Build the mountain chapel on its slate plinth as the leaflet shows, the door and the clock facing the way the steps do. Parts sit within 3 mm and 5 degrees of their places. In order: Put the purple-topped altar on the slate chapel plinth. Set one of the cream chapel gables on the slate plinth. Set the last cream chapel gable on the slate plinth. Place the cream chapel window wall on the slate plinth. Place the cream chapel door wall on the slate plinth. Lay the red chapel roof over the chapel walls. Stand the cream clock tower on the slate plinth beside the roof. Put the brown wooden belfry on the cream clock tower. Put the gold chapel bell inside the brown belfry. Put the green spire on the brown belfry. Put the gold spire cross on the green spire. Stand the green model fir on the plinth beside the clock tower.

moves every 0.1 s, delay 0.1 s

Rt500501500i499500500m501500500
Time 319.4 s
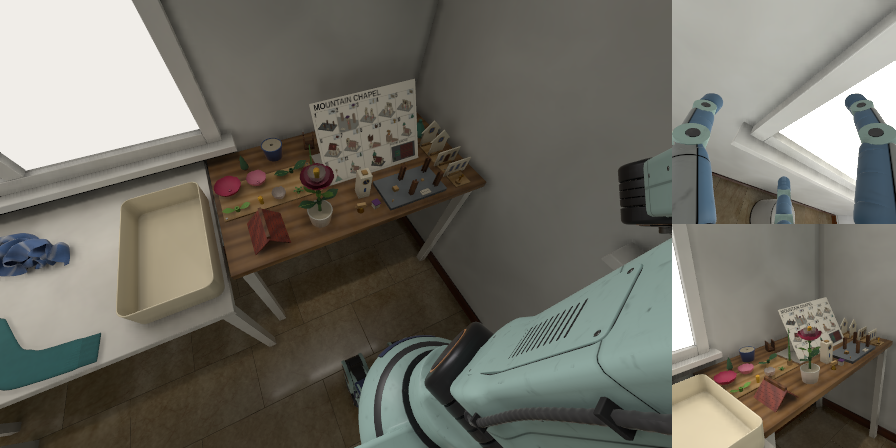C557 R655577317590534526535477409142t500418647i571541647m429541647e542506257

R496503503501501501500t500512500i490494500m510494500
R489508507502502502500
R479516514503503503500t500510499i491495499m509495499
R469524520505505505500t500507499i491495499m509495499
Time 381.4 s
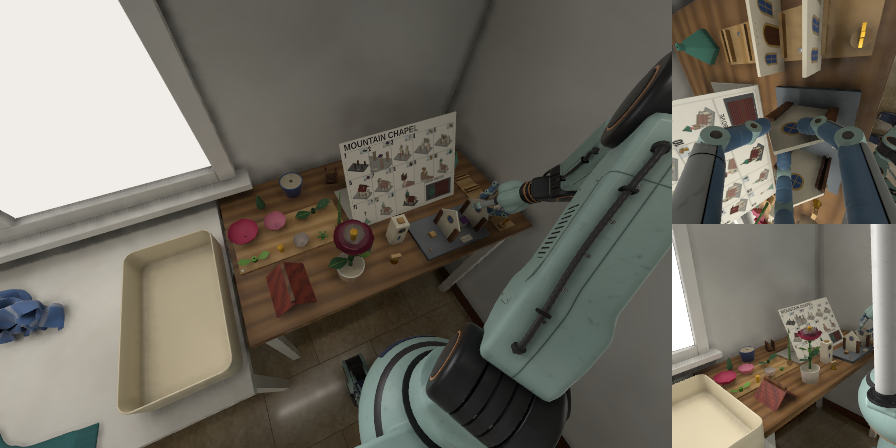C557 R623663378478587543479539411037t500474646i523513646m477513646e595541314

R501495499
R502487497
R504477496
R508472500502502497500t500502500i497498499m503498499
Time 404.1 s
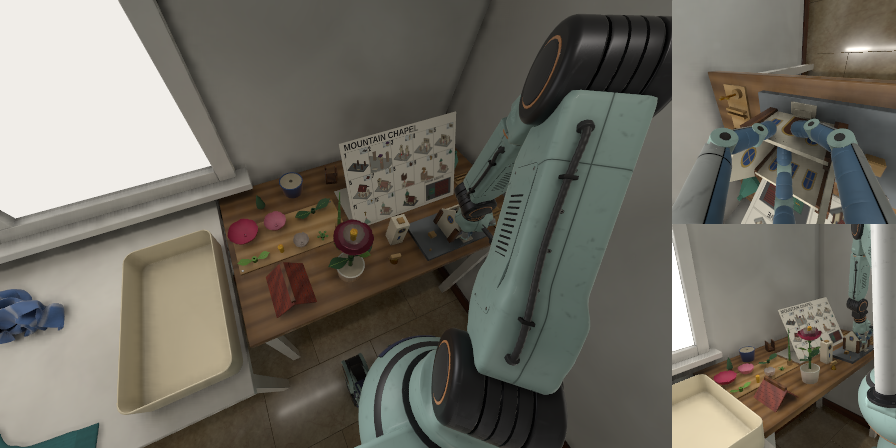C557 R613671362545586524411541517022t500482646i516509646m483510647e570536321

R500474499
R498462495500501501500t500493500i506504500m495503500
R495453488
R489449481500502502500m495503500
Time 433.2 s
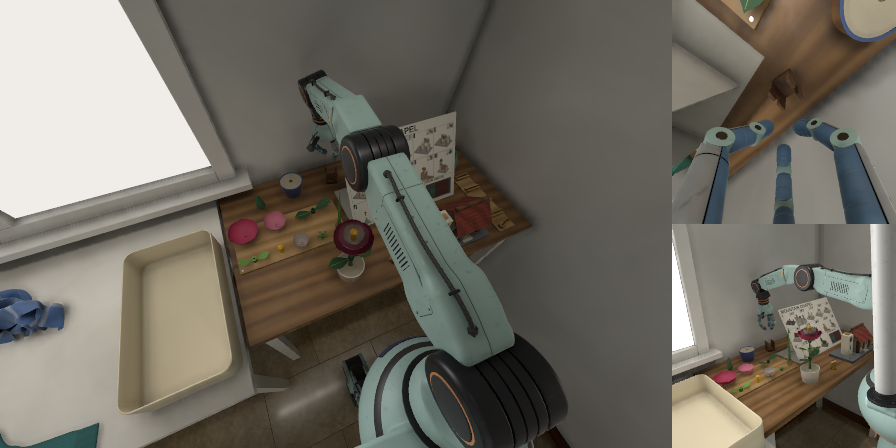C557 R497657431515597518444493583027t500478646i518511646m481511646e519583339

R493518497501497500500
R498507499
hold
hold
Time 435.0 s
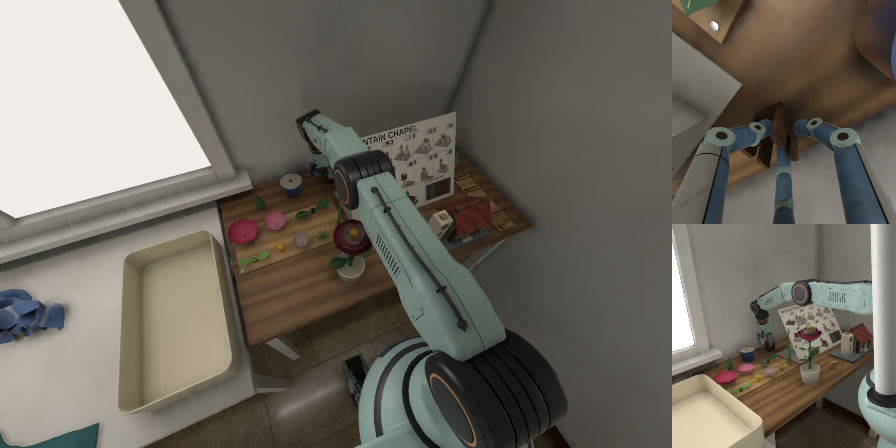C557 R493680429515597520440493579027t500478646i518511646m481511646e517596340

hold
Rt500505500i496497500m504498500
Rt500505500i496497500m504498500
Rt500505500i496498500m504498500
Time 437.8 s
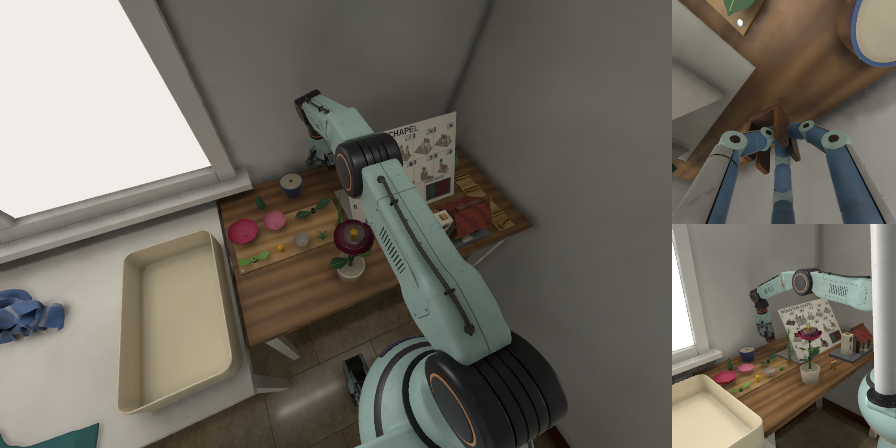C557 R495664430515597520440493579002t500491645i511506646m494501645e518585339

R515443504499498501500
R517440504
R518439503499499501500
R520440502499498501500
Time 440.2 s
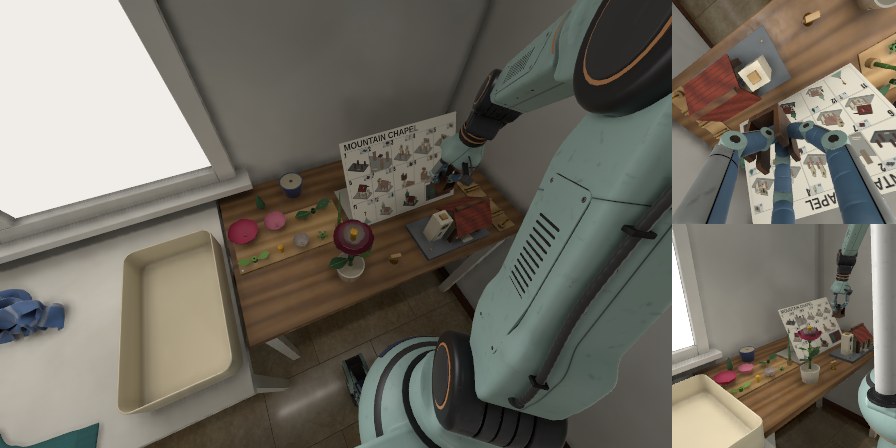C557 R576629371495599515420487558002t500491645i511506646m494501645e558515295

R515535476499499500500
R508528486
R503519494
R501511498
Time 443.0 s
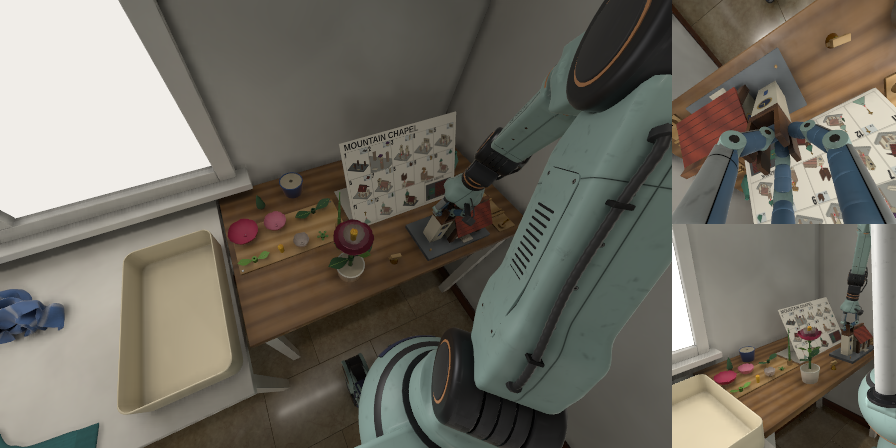C557 R582650362493599514420486558005t500490645i513507647m493502646e564520303

Rt500492501i507504500m488508501
Rt500492501i505504500
Ri502502500m493505501
hold
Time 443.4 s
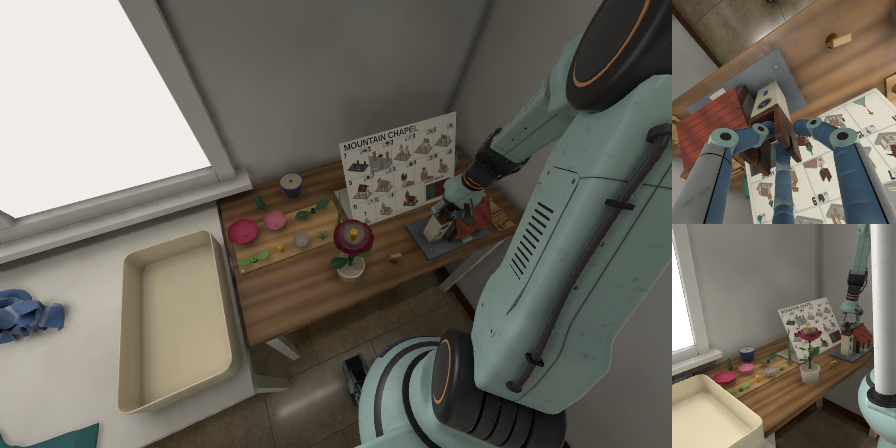C557 R582650362493599514420486558024t500481646i519510646m483509646e564520303

Rm500501500
R500499500
R500496500
R500491499
R500481497
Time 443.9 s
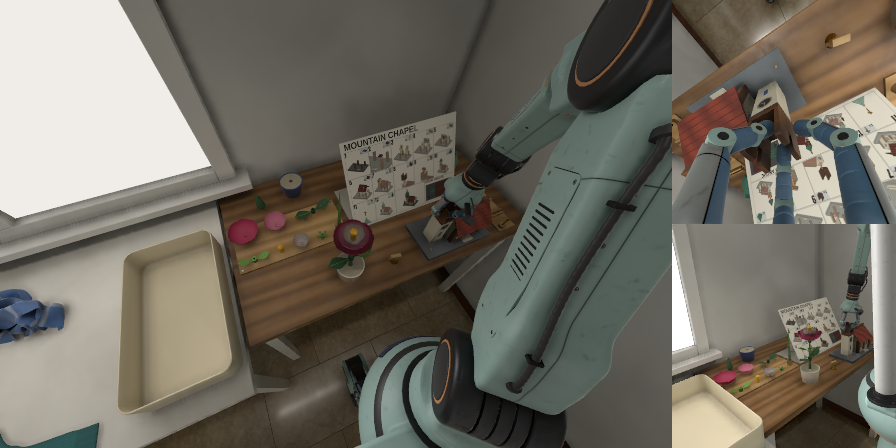C557 R582649362493599514419486558025t500480646i518510646m483510646e564520303

R500472494t500497500i502501500m498502500
R497468484
R493470473m498501500
R490482462
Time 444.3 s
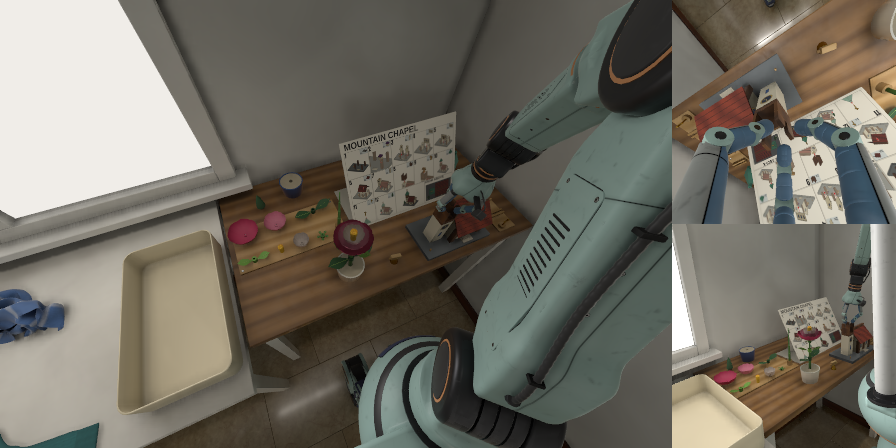C557 R581637356493599514420486558029t500477646i520511646m481511646e560515293

R488497457499499500500
R491505465
R494508477
R497506489
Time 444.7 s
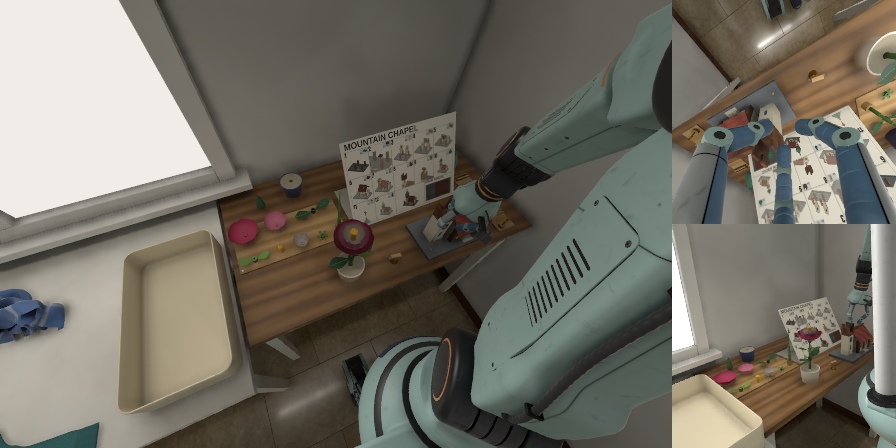C557 R577635341493599514419486557030t500477646i520511646m480511646e556509280

hold
hold
hold
B500498500
B500494500
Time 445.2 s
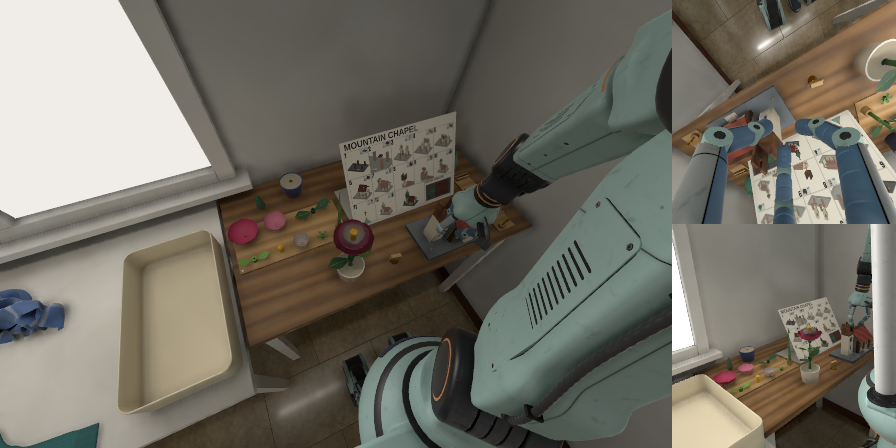C557 R576636339493599514419486557030t500477646i520511646m480511646e555509279

B501490500
B501486500
B502483500
B502479500
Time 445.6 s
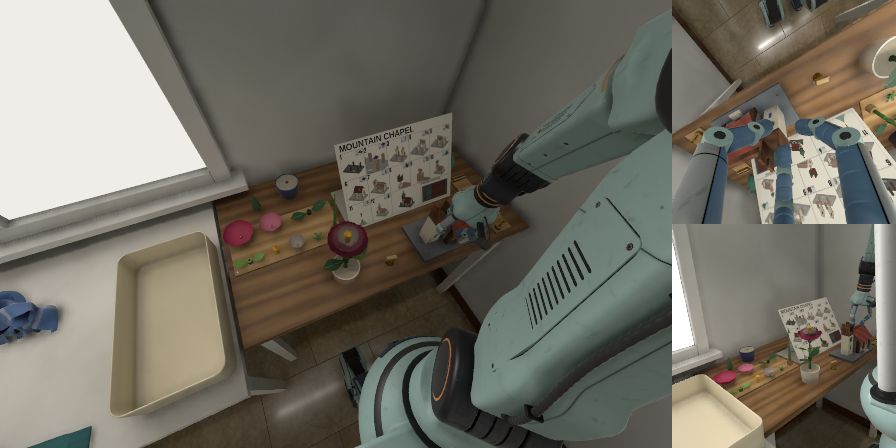C557 R576636339493599514419486557030t500477646i520511646m480511646e555509279

B502476500
B502472500
B503470500
B503468500
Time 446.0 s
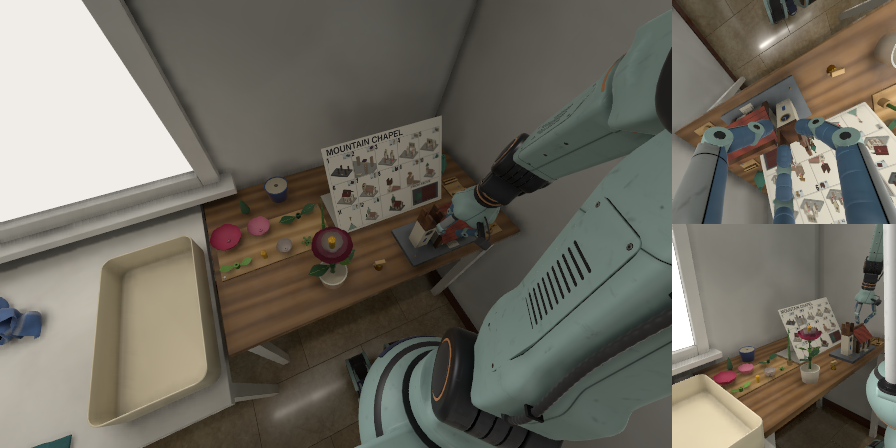C557 R576636339493599514419486557030t500477646i520511646m480511646e554509279

B503466501
B504464501
B504462500
B504462500
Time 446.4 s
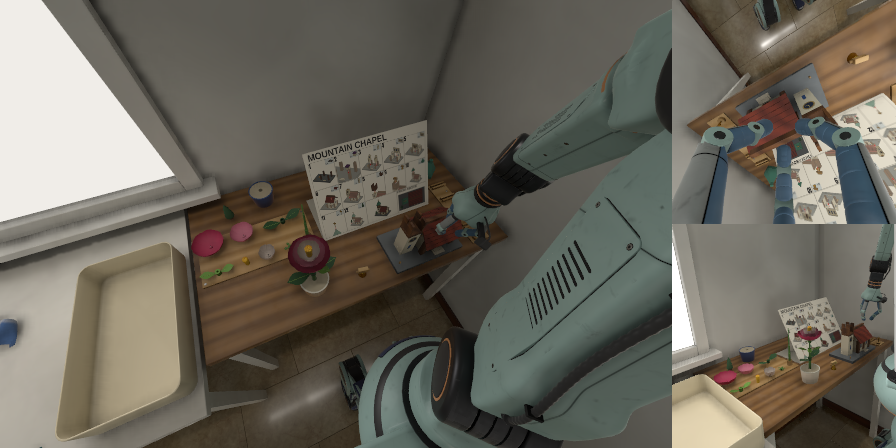C557 R576636339493599514419486557030t500477646i520511646m480511646e554509279

B503463500
B503462500
B504462500
B504464500
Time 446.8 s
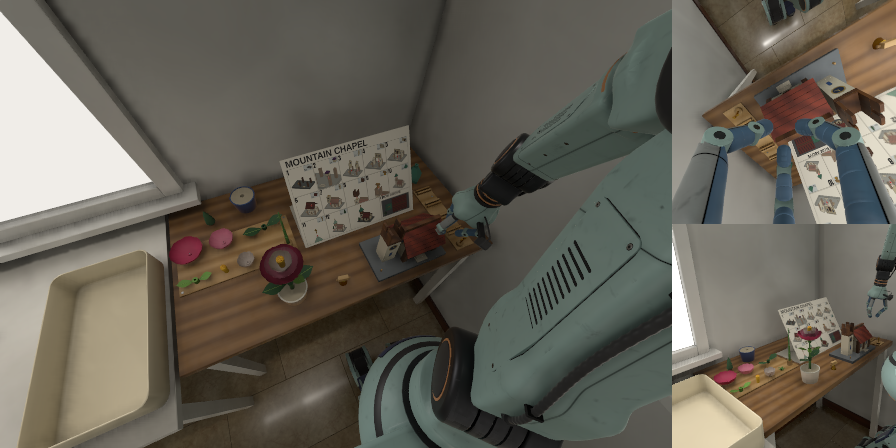C557 R576636339493599514419486557030t500477646i520511646m480511646e554509279

B503465500
B503467500
B503469501
B503472501
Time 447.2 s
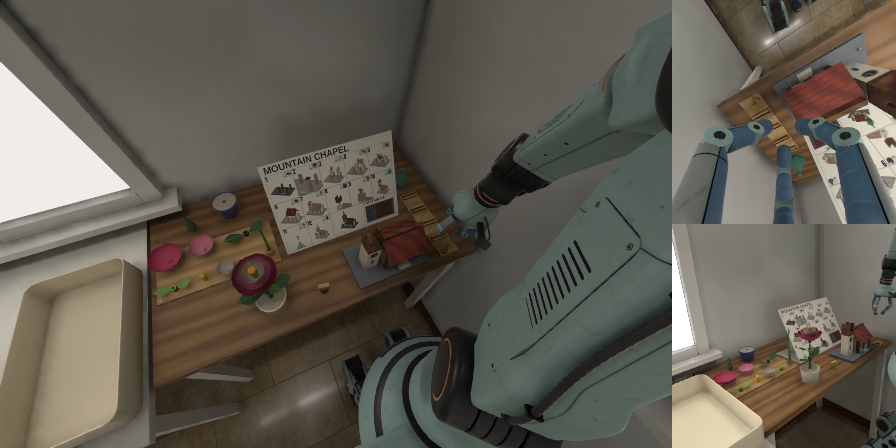C557 R576636339493599514419486557030t500477646i520511646m480511646e554509279

B502474500
B502478500
B502481500
B502485500
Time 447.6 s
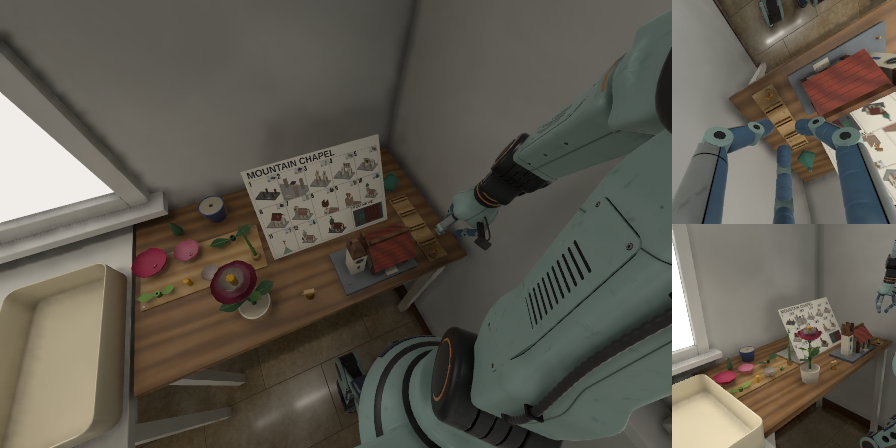C557 R576636339493599514419486557030t500477646i520511646m480511646e554509279

B501488500
B500492500
hold
hold
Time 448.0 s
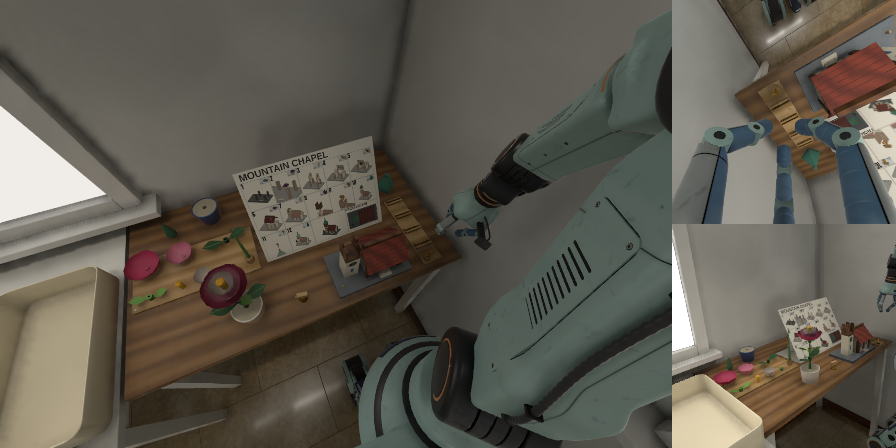C557 R576636339493599513419486557030t500477646i520511646m480511646e555509279

hold
hold
hold
hold
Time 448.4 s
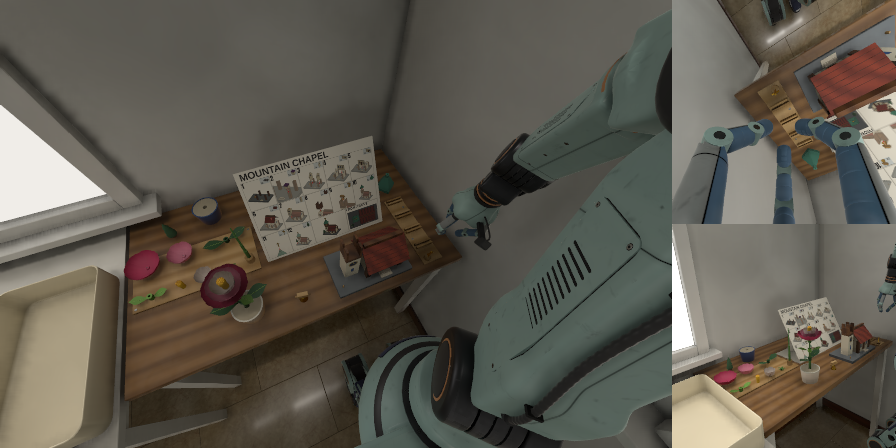C557 R576636339493599514419486557030t500477646i520511646m480511646e555509279

hold
R494493498499500501500
R487486496498501502500
R475479493497502504500
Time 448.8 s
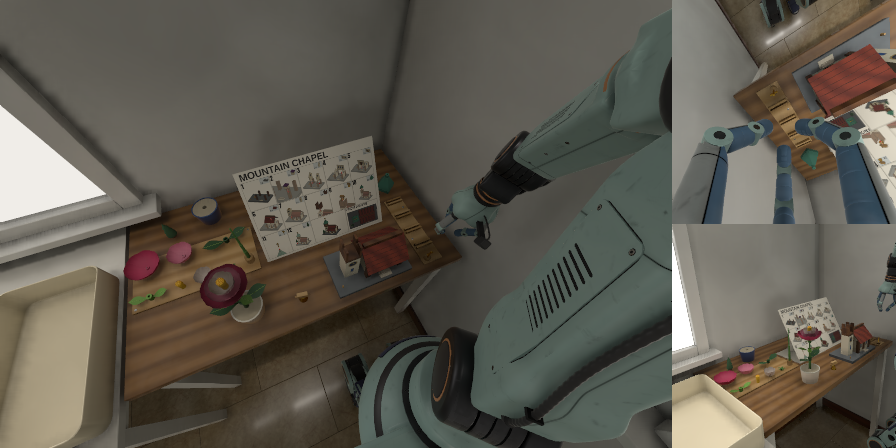C557 R574634338492599513419486557030t500477646i520511646m480511646e555509278

R462475489496502506500
R453478486495502508500
R447485484495502508500
R444492483495502508500
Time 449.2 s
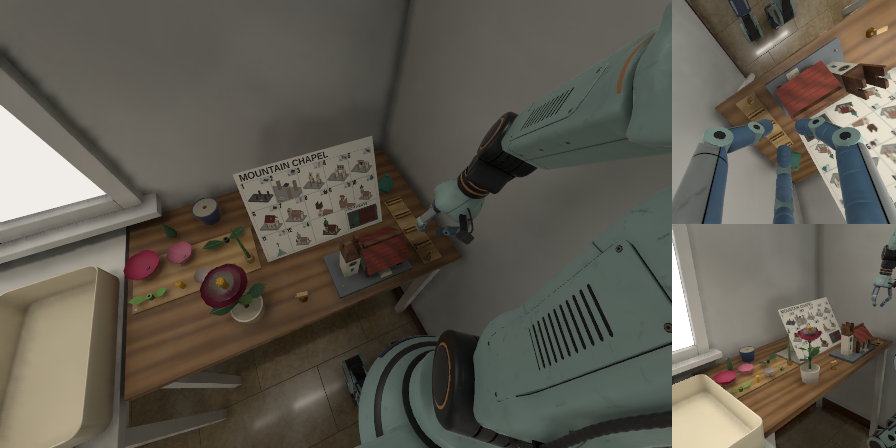C557 R557625333484598507423483561030t500477646i520511646m480511646e550506267

R442497482495502508500
R441502482494502509500
R443508482494502509500
R444513483495502508500
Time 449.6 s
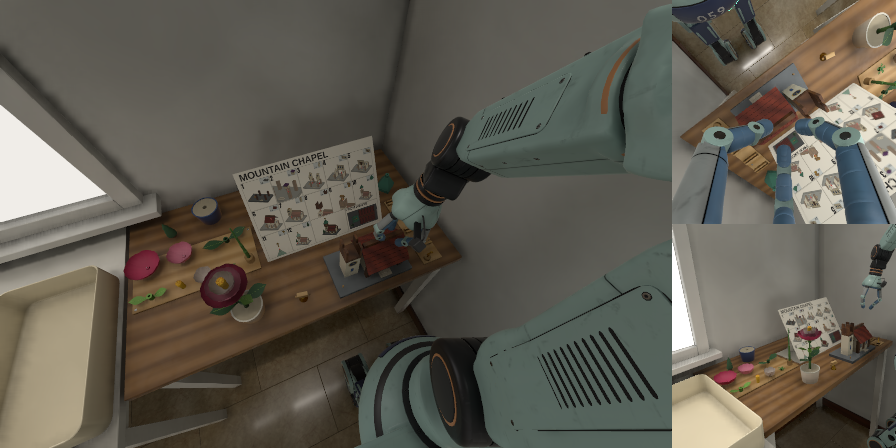C557 R532624325474597500427480565030t500477646i520511646m480511646e550506260

R444518482495502508500
R446523483495502508500
R449528484495502508500
R453535485496502507500
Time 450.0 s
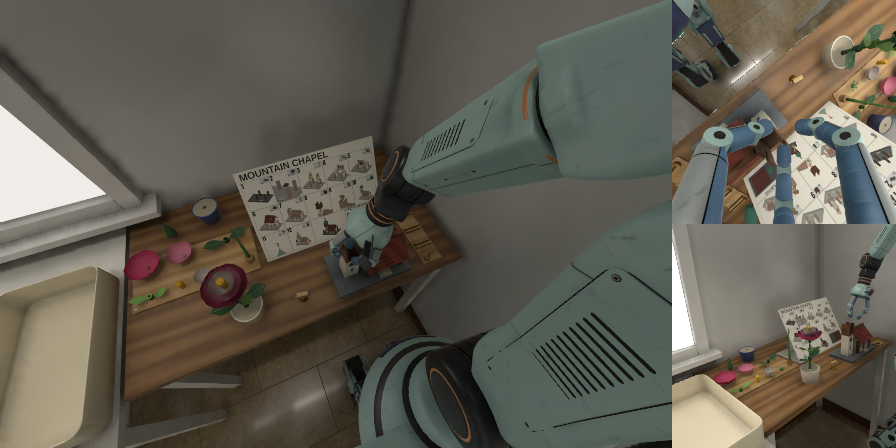C557 R507633317464593494431478569030t500477646i520511646m480511646e549506268

R458540487496502507500
R464545488496502506500
R470549490497502505500
R478552492498502505500
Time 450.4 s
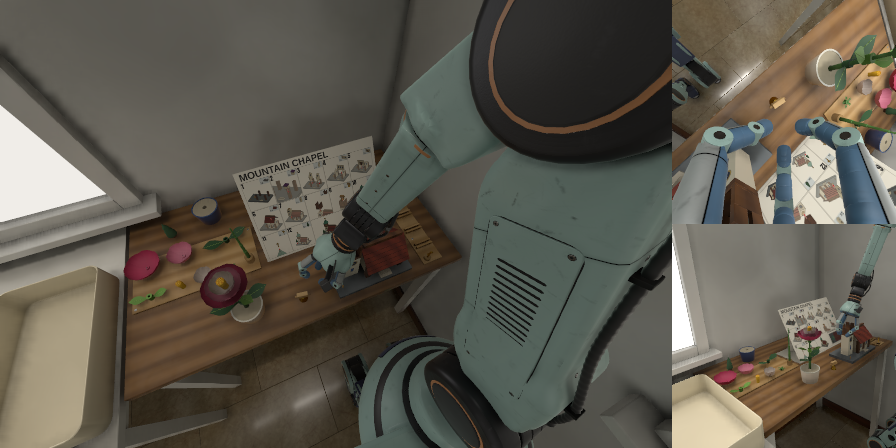C557 R489651311456589489435477572030t500477646i520511646m480511646e537513287

R485551495498501504500
R491540497499501502500
R496527498500501501500
R499514499
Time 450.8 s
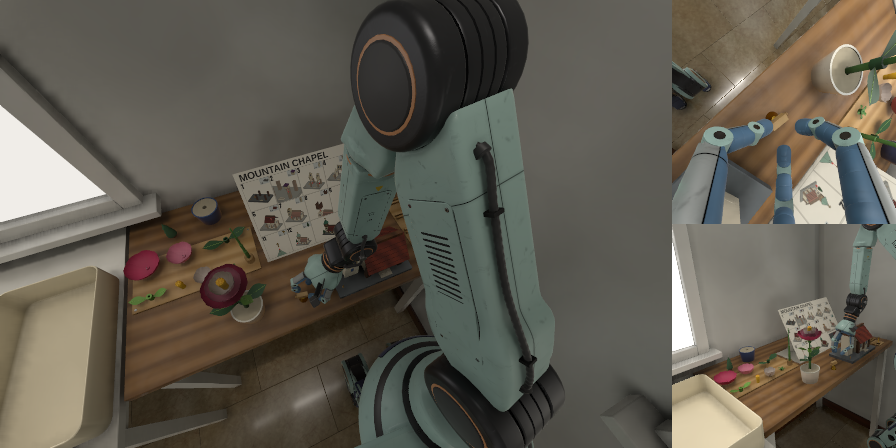C557 R483670309452587488437476574030t500477646i520511646m480511646e522528306

hold
hold
hold
hold
R497504501
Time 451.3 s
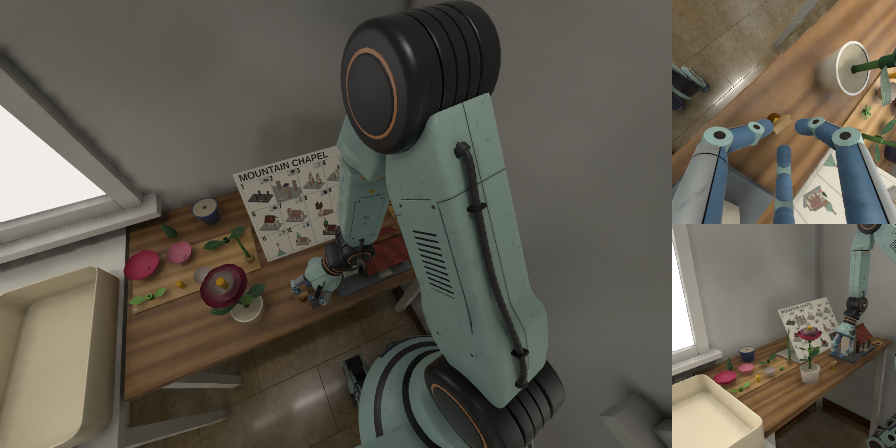C557 R482672309452587488437475574030t500477646i520511646m480511646e520531309

R493509501
R489515501500501500500
R488517501
R491514500
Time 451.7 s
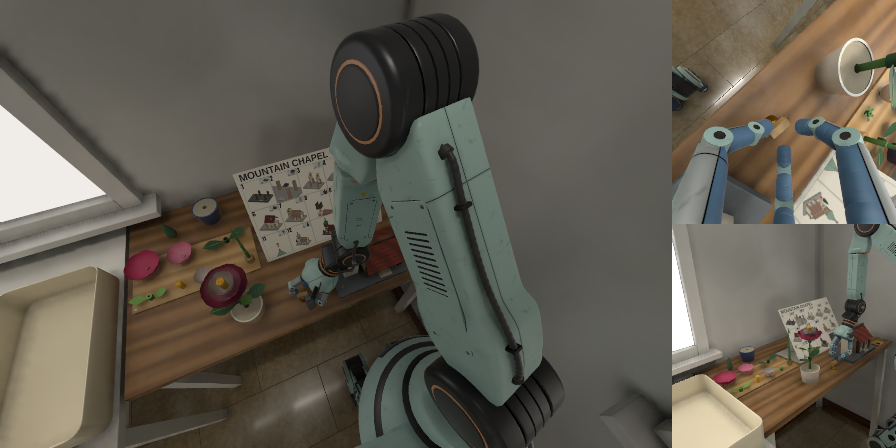C557 R479676310452587488438475574030t500477646i520511646m480511646e517535311

R495509499
R498504499
hold
hold
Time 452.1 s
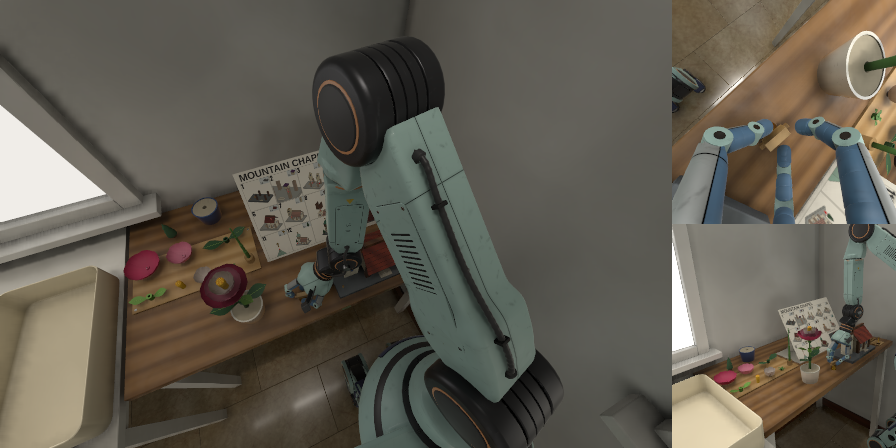C557 R477680310452587489438475575030t500477646i520511646m480511646e513539314

Rt500504500i496498500m504498500
hold
Rt500504500i496498500m504498500
Rt500504500i496498500m504498500
Rt500504500i496498500m504498500
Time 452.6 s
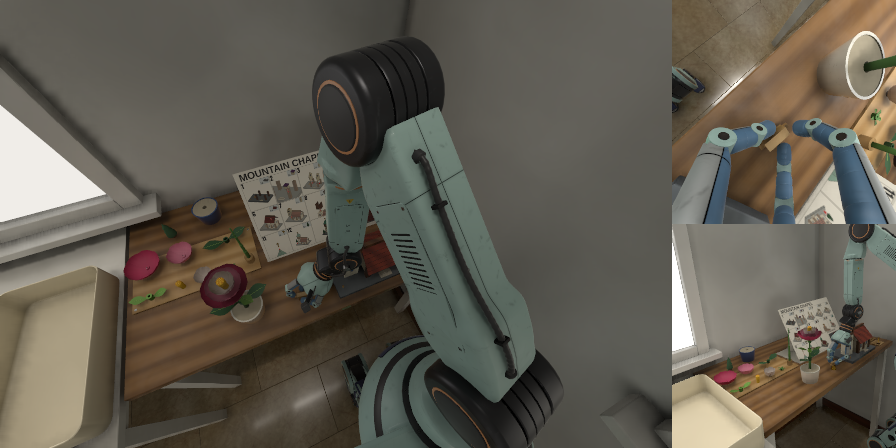C557 R477680310452587489438475575023t500481646i517510646m484510646e513539313

Rt500504500i496498500m504497500
Rt500504500i496498500m504497500
Rt500504500i496498500m504497500
Rt500499500i496497500m500500499
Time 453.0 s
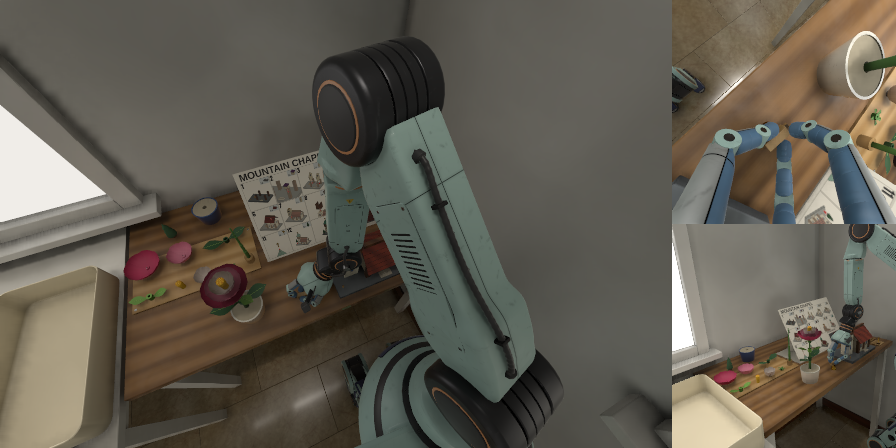C557 R477680310452587489438475575014t500485647i513507647m487507647e513539313

Ri496497500m499500499
Ri496497500
Ri498499500
Rt500504498i496498497m505497498
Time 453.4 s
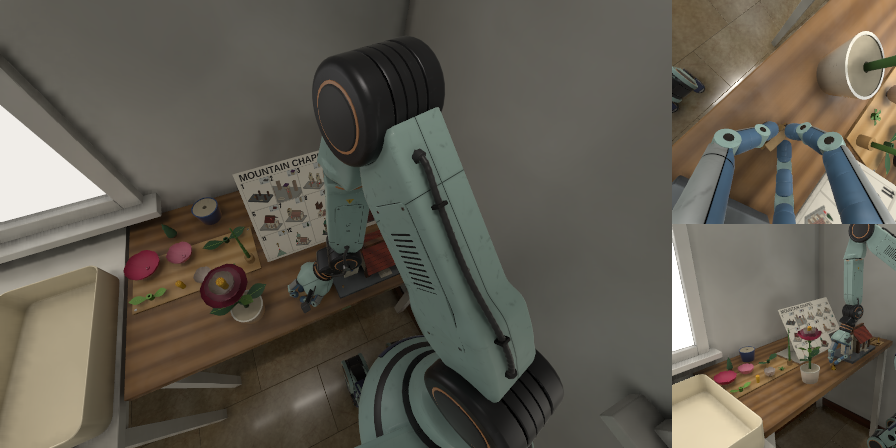C557 R477680310451587489438475575012t500484647i508505647m487508647e513539313

Rt500506498i494497496m507496497
R500500500m507496497
R500497500t500506498m507495497
R500493500i495497497m507495496
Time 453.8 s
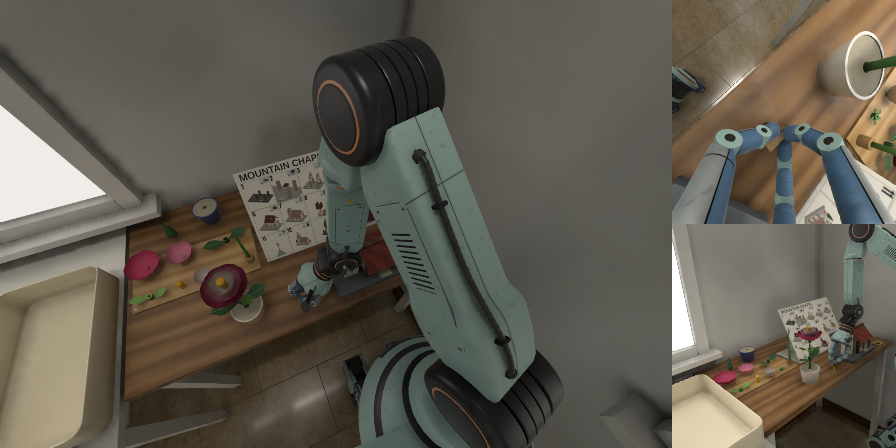C557 R477680310452587489438475575007t500486646i506504645m489507646e513539313

R500485500
R500480500m506495496
R500481500
R500486500
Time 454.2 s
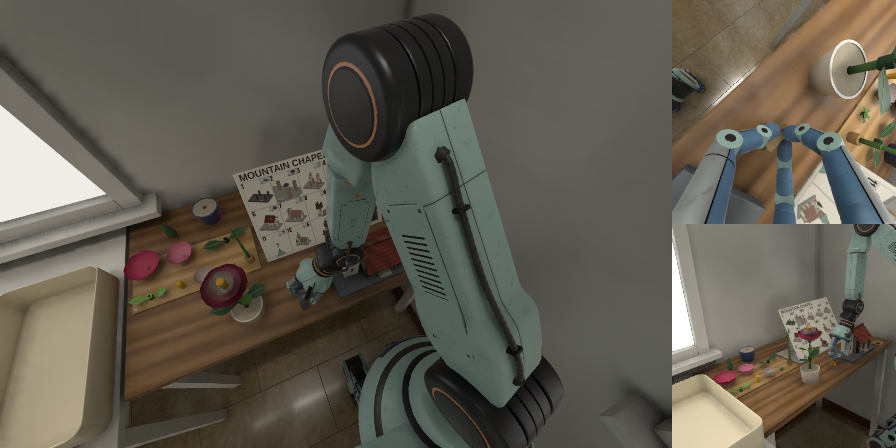C557 R477673310452587489438475575007t500486646i506504645m489507646e516534309

R500492500
hold
hold
hold
R500491501i496497498m506494497
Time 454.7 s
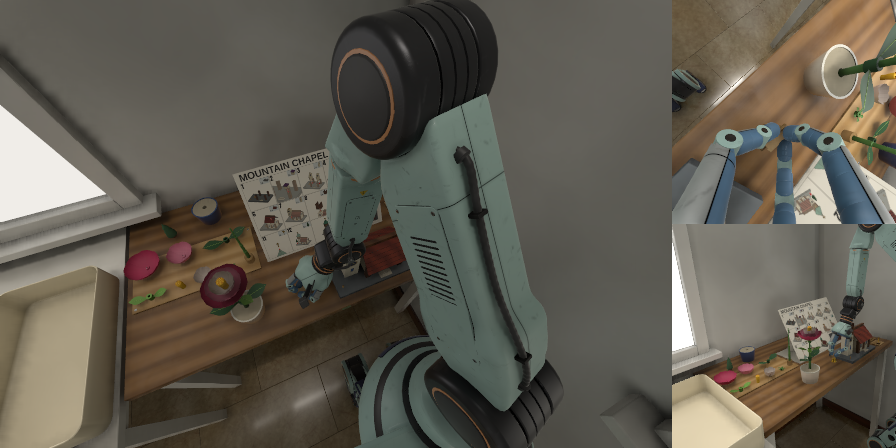C557 R477670310452587489438475574007t500486646i506504645m489507646e518530307

R502480502
R505465503499499501500
R507453505499498501500
R512448508499498501500t500507496i495497497m507494495
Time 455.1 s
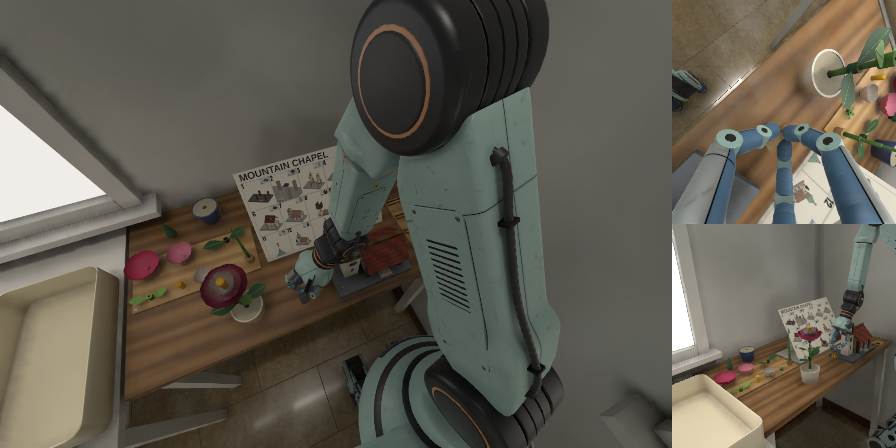C557 R478661310451586488438475574007t500486646i506503646m489507646e524523300

R518447511499497501500t500508496i494497496m508493495
R526450516498496501500t500509496i493496496m509492494
R532456519497496501500t500508496
R538464523497495501500i494496496
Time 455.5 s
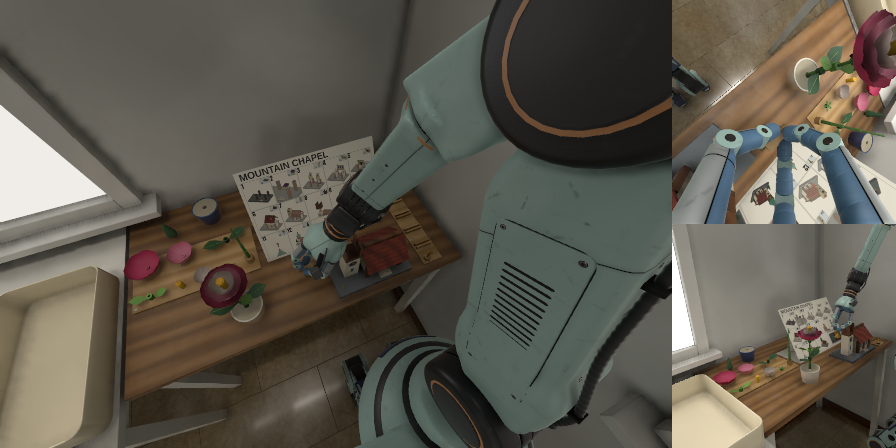C557 R486639315450585485435475572006t500486646i506503645m489507646e539512284

R542473526497494501500
R542484526497494501500
R539494524497494502500
R528505518497495501500
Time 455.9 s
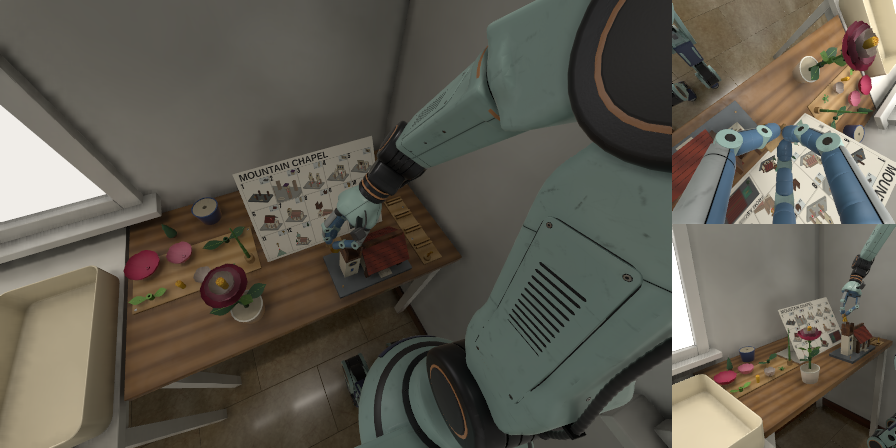C557 R503626325450584478430477568006t500486646i506503646m489507646e546510281

R516512510498497500500
R507513504t500507496i496497497m507493495
R502509501t500506497i498498498m505493496
R500505500
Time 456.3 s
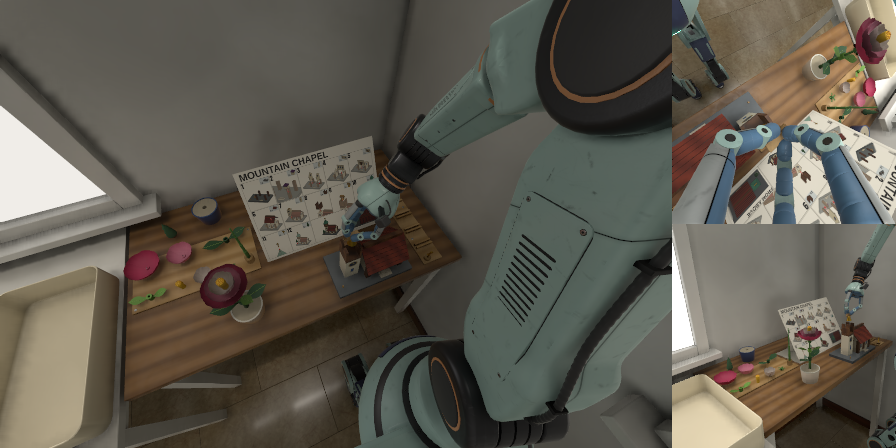C557 R512630330450582473427478565006t500486646i506503646m490507646e547513290

hold
hold
hold
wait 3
R500505501504501501500
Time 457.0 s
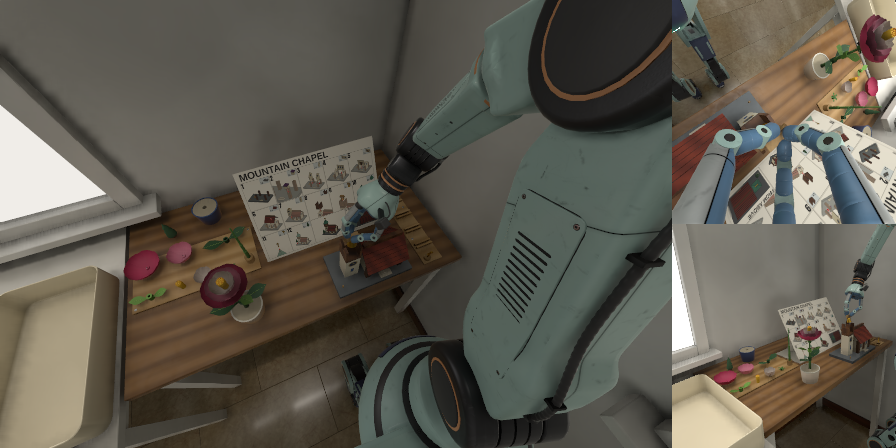C557 R512631330451583473427478565007t500486646i506503645m489507646e547513291

R500510502506502502500
R501511501504501501500
R501511500
R500511500501500500500
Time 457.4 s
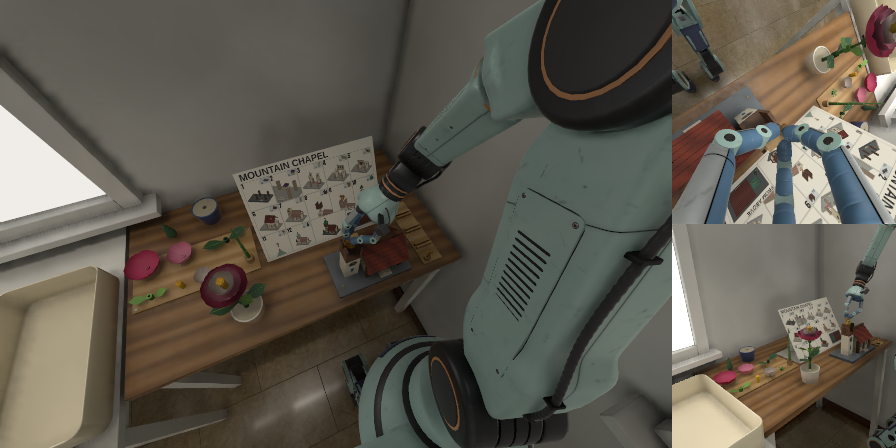C557 R512635331449583478429473565007t500486646i506503645m489507646e547514292

R500510500
R500508500
R500508500
R500509500
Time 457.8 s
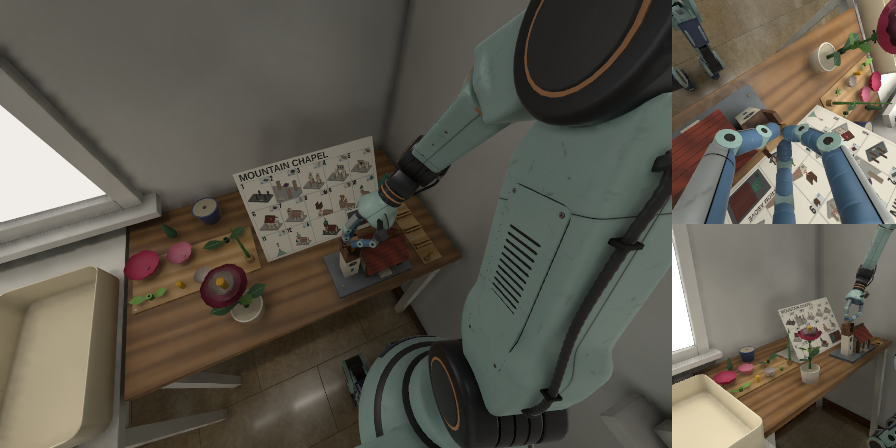C557 R512639331449583479429472564007t500486646i506503645m489507646e547515295

R500510500
R500509499
R500507499
R500503499500501500500
